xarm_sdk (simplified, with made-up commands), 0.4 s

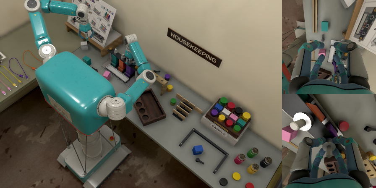R 485 16 149, 0 1 -100, 8 -100 -1, 27, tips 0 -20 123, 20 0 123, 0 20 123, -20 0 122. L 370 320 270, -1 -1 -100, 60 80 -1, 35, tips 0 24 123, 24 0 123, 0 -24 123, -24 0 123. Base. Camera -421 -791 1545, 44 34 -83, 65 -76 4
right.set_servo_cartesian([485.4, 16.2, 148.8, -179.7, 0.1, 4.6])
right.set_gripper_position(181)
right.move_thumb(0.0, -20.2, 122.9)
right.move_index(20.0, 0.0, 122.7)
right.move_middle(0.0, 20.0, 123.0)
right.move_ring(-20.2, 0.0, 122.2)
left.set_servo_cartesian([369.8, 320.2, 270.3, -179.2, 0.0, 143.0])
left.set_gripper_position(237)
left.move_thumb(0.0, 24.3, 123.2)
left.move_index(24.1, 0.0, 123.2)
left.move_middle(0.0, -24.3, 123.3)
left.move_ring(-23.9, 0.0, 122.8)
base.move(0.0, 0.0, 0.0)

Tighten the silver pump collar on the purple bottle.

right.set_servo_cartesian([485.9, 16.1, 149.6, -179.8, -0.2, 10.2])
right.set_gripper_position(257)
right.move_thumb(0.0, -26.9, 123.0)
right.move_index(26.7, 0.0, 122.9)
right.move_middle(0.0, 27.1, 123.2)
right.move_ring(-26.8, 0.0, 122.4)
left.set_servo_cartesian([369.7, 320.4, 270.2, -179.2, 0.1, 143.0])
left.set_gripper_position(235)
left.move_thumb(0.0, 24.4, 123.2)
left.move_index(24.2, 0.0, 123.2)
left.move_middle(0.0, -24.4, 123.2)
left.move_ring(-24.0, 0.0, 122.8)
